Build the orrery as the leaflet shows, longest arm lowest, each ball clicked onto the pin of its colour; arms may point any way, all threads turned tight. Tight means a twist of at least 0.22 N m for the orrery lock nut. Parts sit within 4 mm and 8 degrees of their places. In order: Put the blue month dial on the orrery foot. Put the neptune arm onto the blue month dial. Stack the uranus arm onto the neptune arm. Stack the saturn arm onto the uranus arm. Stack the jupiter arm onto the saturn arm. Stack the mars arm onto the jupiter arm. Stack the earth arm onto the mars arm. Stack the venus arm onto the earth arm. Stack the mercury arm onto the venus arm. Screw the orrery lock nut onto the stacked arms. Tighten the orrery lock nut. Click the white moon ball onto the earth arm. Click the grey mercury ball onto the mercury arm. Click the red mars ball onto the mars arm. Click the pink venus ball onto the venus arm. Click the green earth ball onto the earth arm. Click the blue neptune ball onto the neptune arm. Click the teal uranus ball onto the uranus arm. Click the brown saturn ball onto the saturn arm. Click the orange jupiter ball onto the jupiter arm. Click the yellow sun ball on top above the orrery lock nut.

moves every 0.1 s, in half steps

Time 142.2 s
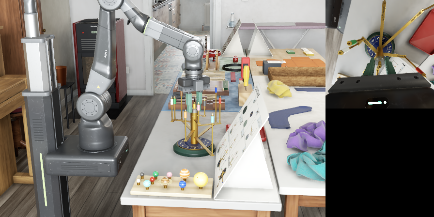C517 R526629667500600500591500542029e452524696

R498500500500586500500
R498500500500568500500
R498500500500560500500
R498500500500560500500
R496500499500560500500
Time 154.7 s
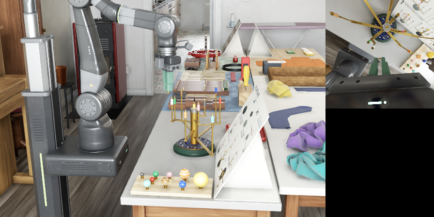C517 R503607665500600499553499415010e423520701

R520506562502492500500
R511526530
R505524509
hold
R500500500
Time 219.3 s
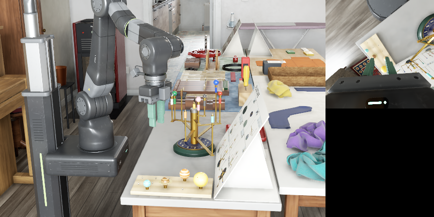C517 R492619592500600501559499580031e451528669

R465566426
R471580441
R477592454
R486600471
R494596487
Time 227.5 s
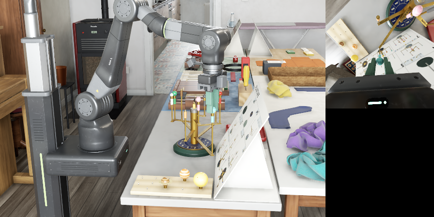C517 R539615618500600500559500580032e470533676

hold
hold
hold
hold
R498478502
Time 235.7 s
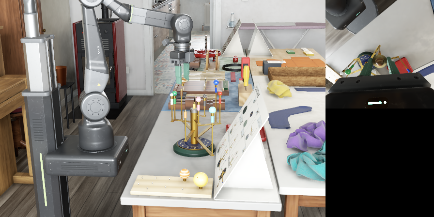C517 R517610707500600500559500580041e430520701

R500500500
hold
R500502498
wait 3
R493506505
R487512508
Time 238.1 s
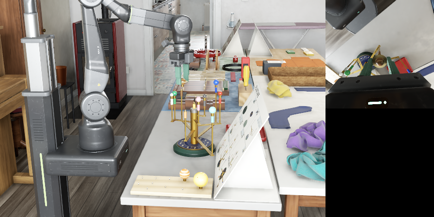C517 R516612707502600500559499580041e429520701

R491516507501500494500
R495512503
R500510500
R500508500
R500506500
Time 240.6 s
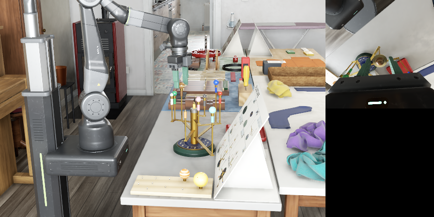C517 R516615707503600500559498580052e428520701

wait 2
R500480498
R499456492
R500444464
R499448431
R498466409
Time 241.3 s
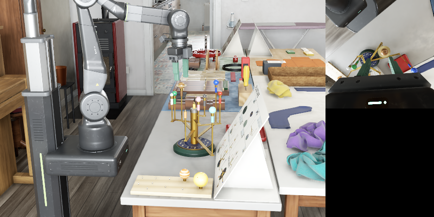C517 R516606702504600500559498580052e425520700

R498484398
R499500392
R499508391498500502497
R499514392
R499518392498500502500
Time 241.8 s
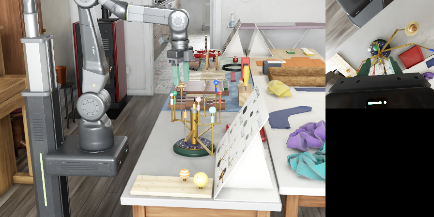C517 R515604671503600501559498580052e429520700

R499518392
R499518392498500502496
R499520394
R501520395
R499520392
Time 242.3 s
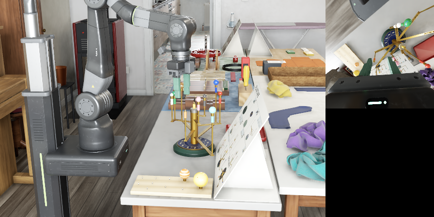C517 R515609642502600501559498580045e442522693

R499520392498500502497
R499522394
R498526396
R498534398500500502500
R499544403
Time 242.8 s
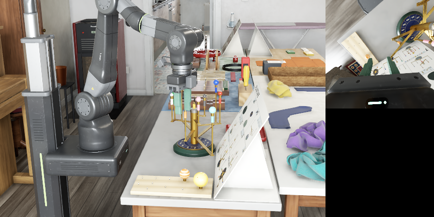C517 R514615613501600501559499580042e455527678

R498556409
R499566419
R499578433
R500588447
R499596467
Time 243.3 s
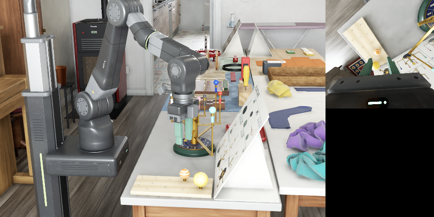C517 R514635593500600501559499580042e467536661

R499592484
R499572496
R498548502
R497522504
R500506502
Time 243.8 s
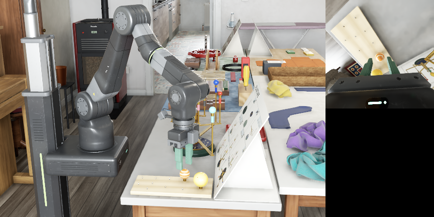C517 R514652590500600501559499580042e472541655

hold
hold
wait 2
R497496504
R497494504
hold
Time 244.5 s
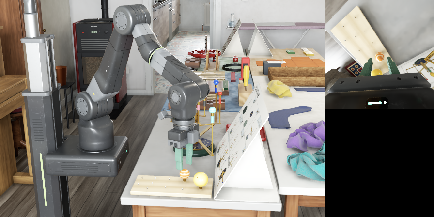C517 R514652590500600500559499580042e472541655

hold
hold
R498510502
R498520502
R498524502
R500524502
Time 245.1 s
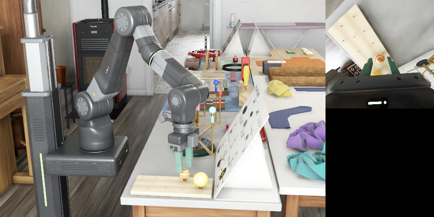C517 R514655590500600500559499580042e473543654

R500524502
R498520502
R498510502
hold
hold
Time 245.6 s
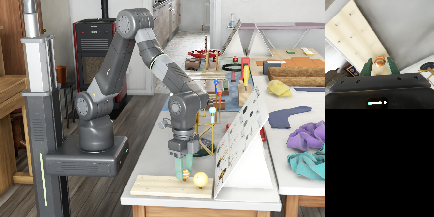C517 R514660590500600500559499580042e475544652

R500498502500500502460
R500498502500500502460
R500498502500500500460
R498498502500500498468
hold
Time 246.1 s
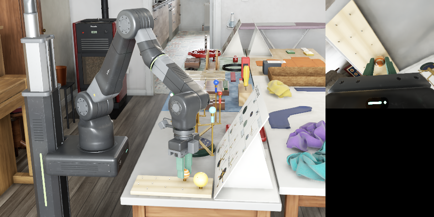C517 R514660590500600501559499580031e475544652

hold
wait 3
R500488502
R500478502
R498464502
R497452504
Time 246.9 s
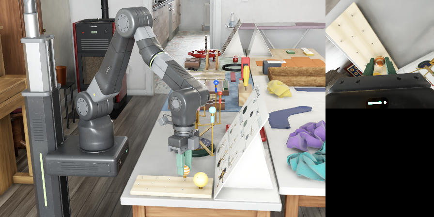C517 R514656590500600501559499580030e473543654

R498430512
R500412522
R502406539
R502412551
R502420563
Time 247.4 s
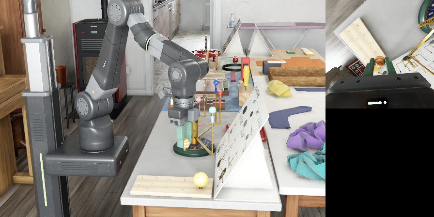C517 R515634598500600500559500580030e465534665

R504428574
R505432580
R505436582
R505438582
R505438584500500500500
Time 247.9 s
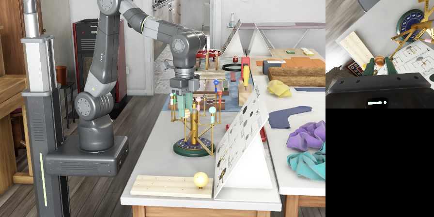C517 R516616619500600500559500580030e455526681

R505444584
R503460582
R501492555
R502518527
R501520508
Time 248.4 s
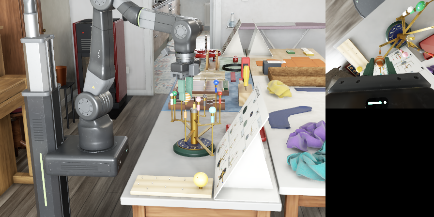C517 R517608635500600500559500580030e448523689

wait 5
R498500500
hold
R500500500
hold
hold
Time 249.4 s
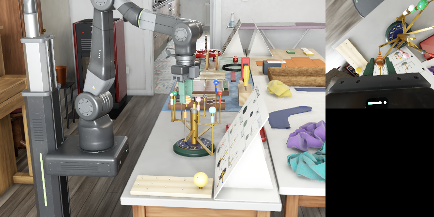C517 R518610635500600500559500580030e448523689

R493506505
R491514507
R493514505
R498510502
R500508502
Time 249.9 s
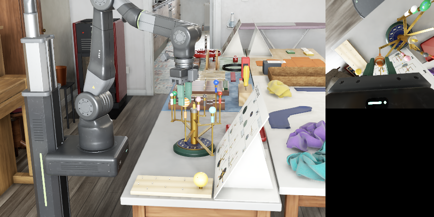C517 R517613636500600500559500580030e448523689

R500508502
R498504502
hold
hold
hold
R500504502
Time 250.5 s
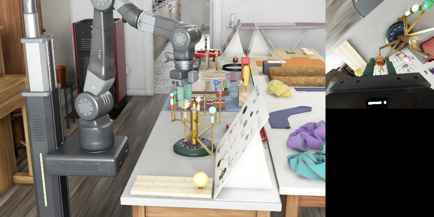C517 R517615636500600500559500580030e448523689

R500510502
R498514502
R498518502
R498518502
R498516502
R498506502
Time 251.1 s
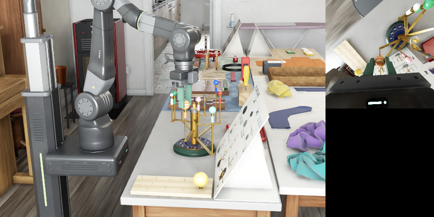C517 R517615636501600500559500580030e448523689

R498494502
R498492502
hold
hold
R498492502500500500511
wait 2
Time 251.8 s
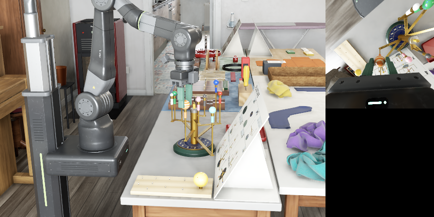C517 R517615636500600500559500580042e448523689

hold
hold
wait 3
R498480502
R501460496
R505452470
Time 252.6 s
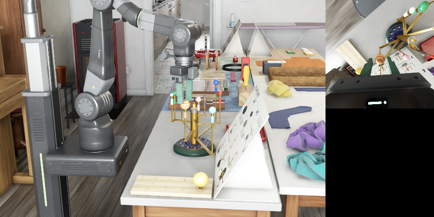C517 R517610636500600500559500580041e447523690

R509462443
R512498425
R513534417500500500505
R514552415
R511556417500500500511
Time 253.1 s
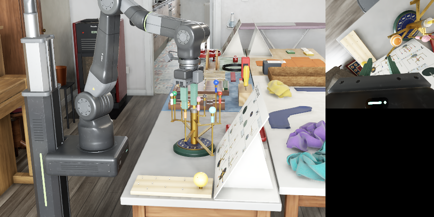C517 R520612616500600501559500580046e457527679

R511558419
R511558419
R513558419
R513558419
R513560421
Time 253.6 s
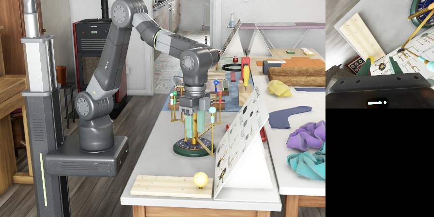C517 R523628593499600501559499580052e470538661

R510562423498500500503
R509564433
R507566446
R505556468
R502540490
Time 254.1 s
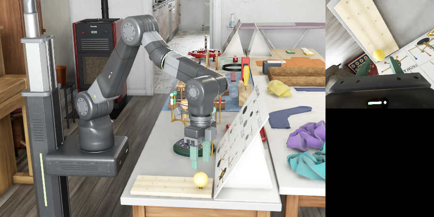C517 R526646576499600501559500580055e479550647

R498518500
hold
hold
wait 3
R497496504
hold
